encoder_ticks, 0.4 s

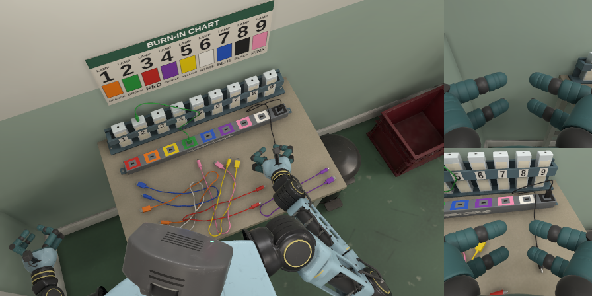R joints -50 33 16 137 -4 -35 131, 399 -370 947, 85 -16 -50, -15 -99 5, 22, tips 19 -19 109, 19 19 109, -19 19 109, -19 -19 109. L joints -30 91 -34 125 109 66 52, 417 365 976, 100 0 -9, 0 -100 0, 22, tips 19 19 109, 19 -19 109, -19 -19 109, -19 19 109. Torso joints 771. Base. Camera -39 -51 2125, 39 -14 -91, -37 -93 -1
1474,2424,2235,3605,2001,1645,3542,22,19,-19,109,19,19,109,-19,19,109,-19,-19,109,1704,3084,1657,3466,3286,2795,2641,22,19,19,109,19,-19,109,-19,-19,109,-19,19,109,771,0,0,2048

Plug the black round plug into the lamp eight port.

1600,2670,2232,3511,2432,1285,3484,22,19,-19,109,19,19,109,-19,19,110,-19,-19,109,1704,3085,1657,3466,3287,2795,2640,22,19,19,109,19,-19,109,-19,-19,109,-19,19,109,771,0,0,2048
